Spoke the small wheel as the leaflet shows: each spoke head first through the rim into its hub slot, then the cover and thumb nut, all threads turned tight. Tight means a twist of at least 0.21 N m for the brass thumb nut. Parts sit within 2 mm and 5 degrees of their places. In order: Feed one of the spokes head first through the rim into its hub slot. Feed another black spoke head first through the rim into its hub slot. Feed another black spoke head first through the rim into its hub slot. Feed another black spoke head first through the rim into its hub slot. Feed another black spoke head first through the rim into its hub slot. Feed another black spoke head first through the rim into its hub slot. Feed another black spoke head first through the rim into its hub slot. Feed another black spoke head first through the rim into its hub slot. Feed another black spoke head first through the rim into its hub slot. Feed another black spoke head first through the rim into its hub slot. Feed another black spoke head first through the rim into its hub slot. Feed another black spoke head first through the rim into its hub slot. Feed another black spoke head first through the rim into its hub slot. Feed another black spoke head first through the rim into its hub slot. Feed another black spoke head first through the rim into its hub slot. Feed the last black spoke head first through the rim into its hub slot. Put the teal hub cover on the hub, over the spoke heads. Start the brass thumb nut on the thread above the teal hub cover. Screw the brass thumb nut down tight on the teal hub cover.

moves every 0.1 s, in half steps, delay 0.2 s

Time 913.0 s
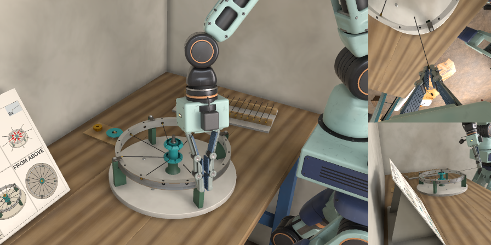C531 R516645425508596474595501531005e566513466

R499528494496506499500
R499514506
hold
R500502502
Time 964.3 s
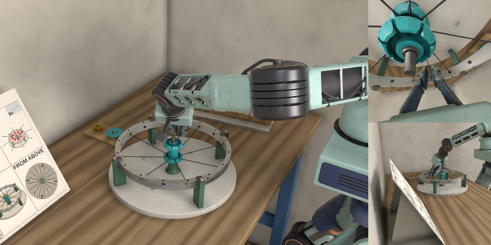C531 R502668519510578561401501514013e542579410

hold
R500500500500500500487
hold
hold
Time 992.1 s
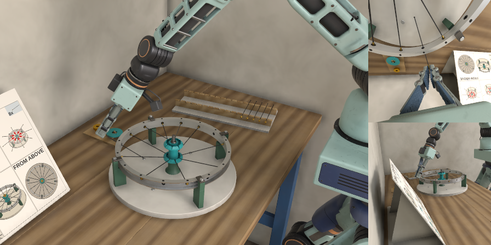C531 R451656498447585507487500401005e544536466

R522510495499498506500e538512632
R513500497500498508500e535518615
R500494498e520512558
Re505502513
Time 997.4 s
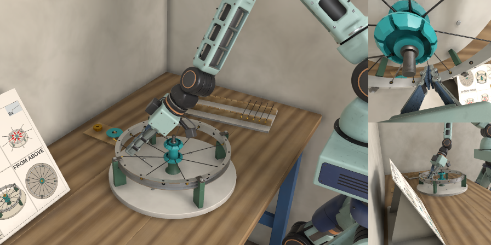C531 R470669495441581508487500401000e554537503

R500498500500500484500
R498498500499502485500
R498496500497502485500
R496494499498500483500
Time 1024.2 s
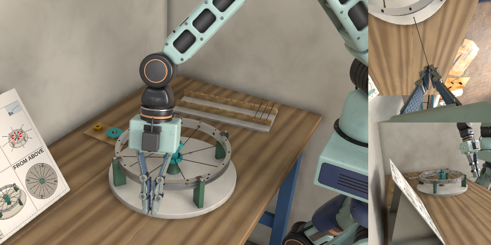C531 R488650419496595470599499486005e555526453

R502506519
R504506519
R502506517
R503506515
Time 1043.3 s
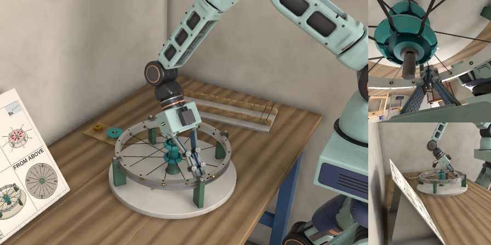C531 R515668469538578451579500561001e540545486

hold
hold
R500498500503500503500
R498496502509500506500
R498494502514500509500
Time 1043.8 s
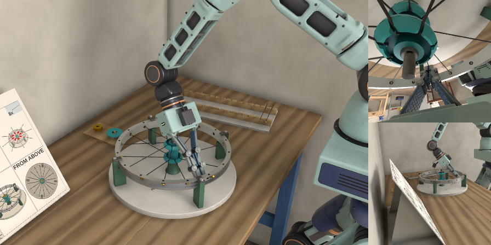C531 R515668469537579451580500561000e540544486

R500494502519500515500
R500492502525500518500
R500488502528500521500
R500488502530500521500
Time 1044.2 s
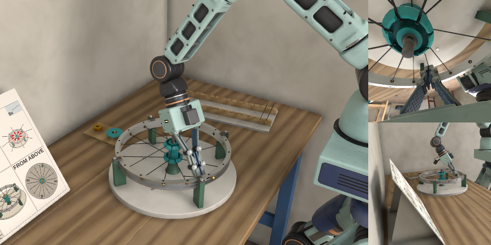C531 R515667469528588463580500560000e546535480

R500488500530500521500
R500488498530500521500
R500488498530500521500
R500488498532498522500
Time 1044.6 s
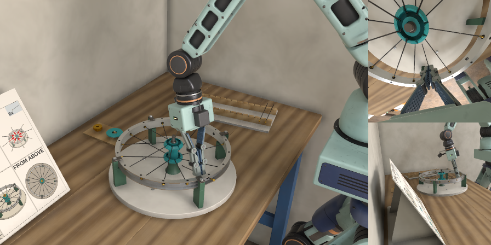C531 R515665469515597481580500560000e553527472

R500490498530498521500
R502490498530500521500
R502490498528500521500
R498490502521500515500
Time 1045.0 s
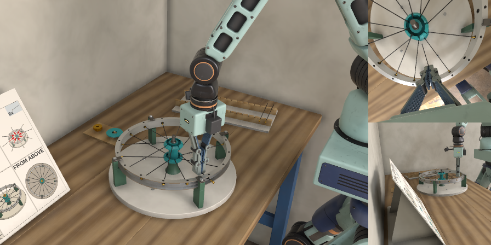C531 R515663469498600504580499561000e562520459

R492492506516500510500
R491494514
R488496516502500502500
R488496518
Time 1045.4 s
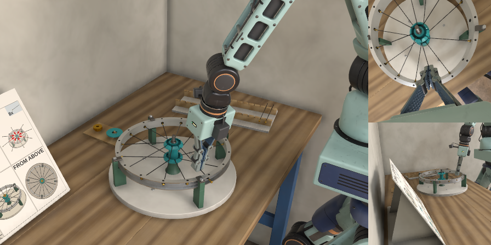C531 R515661470487597518580499561000e568518446

R491498514498500498500
R494502509493500494500
R494504507491500494500
R494502507495500497500
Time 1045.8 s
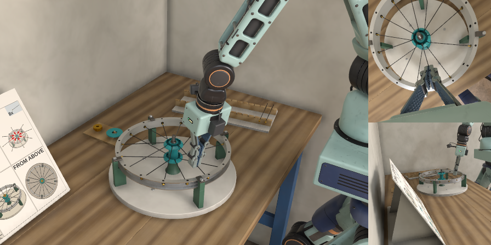C531 R513660473489598517580499561000e567518449

R495500505
hold
hold
R495500505500500500510
R495500505500500500506
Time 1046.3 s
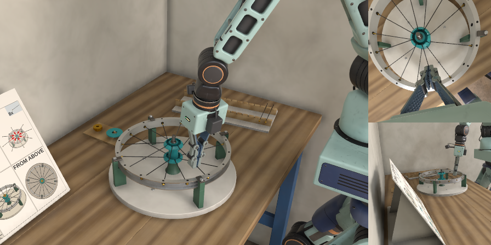C531 R512661473491599513580499560000e565518453

hold
hold
R504494501
R506480501500502502500e519488496
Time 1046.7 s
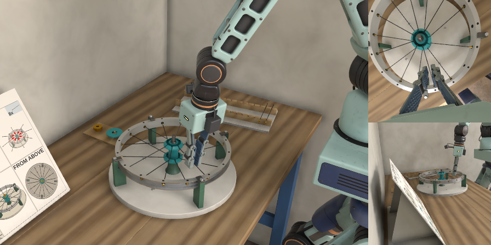C531 R512660474491599513580499560012e565518453

R521468515498508502500e535478508
R544464539493516503500e548470532
R563468566489526502500e556468550
R577472583487532501500e558472558
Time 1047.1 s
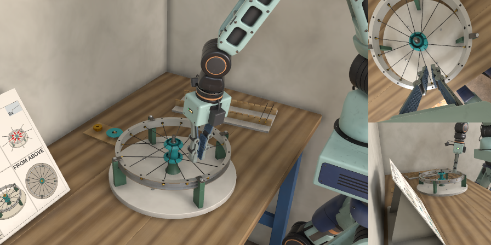C531 R517655478491599511583502555012e572514456

R580480590485534501500e553478555
R581482594485536501500e546484549
R576488597488536499500
R571496602488534497500
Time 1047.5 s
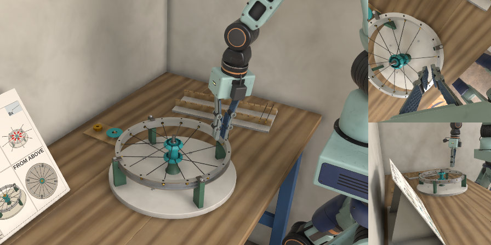C531 R534649497491600502595508532012e585509469

R566506605486534497500
R563512609486536497500
R563520609489536495500
R559526608489534493500
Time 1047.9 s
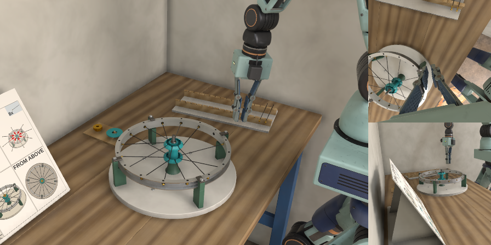C531 R549650519491599494599509504012e584510480

R557530609489534493500e476538589
R555534609489534493500e492542599
R551540600491532494500e498546598
R541548583493526494500
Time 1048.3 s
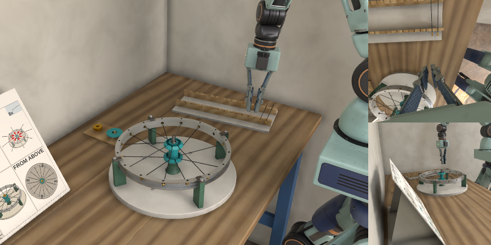C531 R561656543493599486597504478012e579518500

R526548555497518497500
R516540530498510498500e504528544
R506526510e511512525
hold
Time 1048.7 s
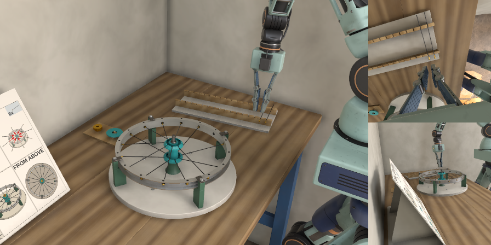C531 R568666557494598482593499464012e579528516

hold
hold
hold
R500518500e508508512
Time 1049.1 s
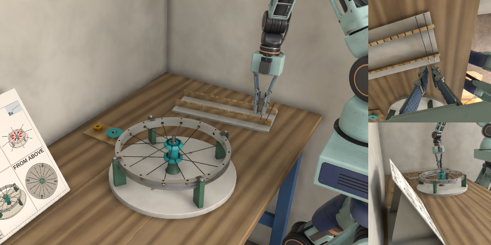C531 R568667557494598483593499464012e579528517

R500534500e511516525
R500536500e511516525
R500526500e508512520
R502520500e509510516
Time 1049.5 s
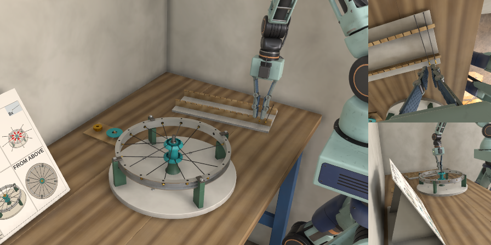C531 R568672557494598483593499464012e580530519

R502516500e509508512
R500510498
R500502498
R500500500
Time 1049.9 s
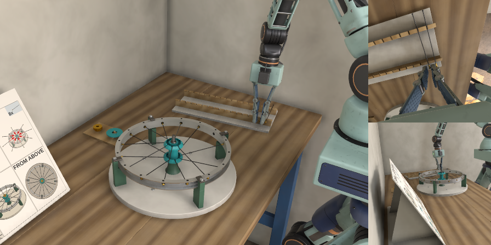C531 R568676557494598483593499464012e582533524

hold
R500500500500500500488
hold
hold
hold
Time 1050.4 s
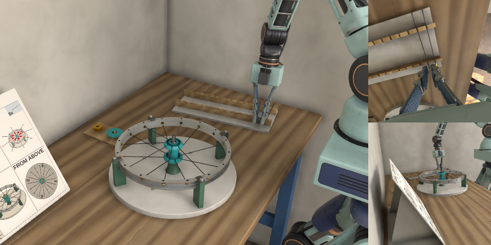C531 R569676557494598483593499464011e582533524

hold
hold
hold
hold
